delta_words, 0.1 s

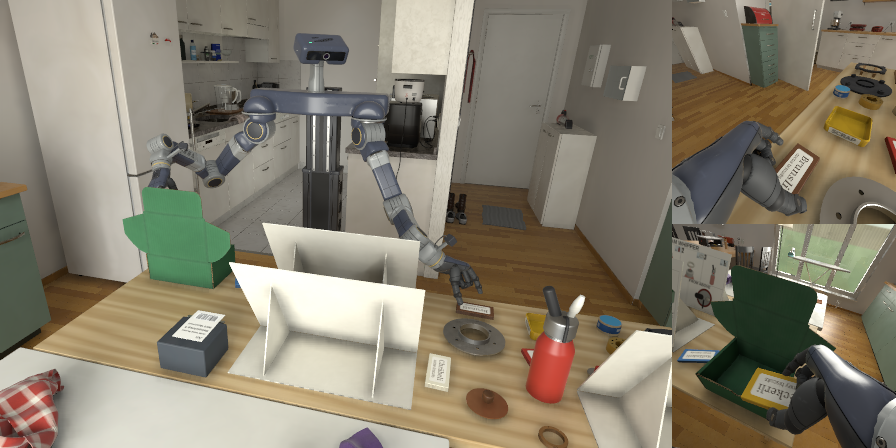R -530 486 1360, 41 91 -8, -20 0 -98, 33, tips 15 14 124, 14 78 125, 6 45 62, -10 43 56, -22 41 51. L 411 637 1089, 38 80 -46, -77 0 -64, 57, tips 15 2 125, 15 -96 125, 6 -44 75, -10 -40 66, -21 -39 60. Base. Camera 687, 1 36 93, 100 -3 0

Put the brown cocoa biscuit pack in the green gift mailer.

R right 0 close 15t501518497i502482497m500500500r500500500l500500500 L right 6 down 22 near 4 tipaway 0 close 1t500500500i500500500m500500500r500500500l500500500 B500500500
